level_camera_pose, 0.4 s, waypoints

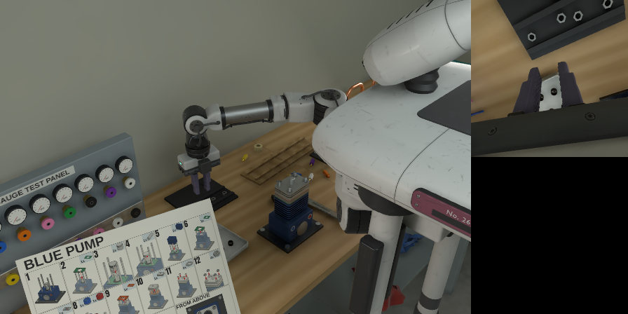R -127 825 1117, 0 100 0, 86 0 52, 23. Base. Camera 1751, -2 54 84, 100 3 0
R468706529500600500586500552023 B500500500

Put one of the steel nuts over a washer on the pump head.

R459719533500600500579500561023
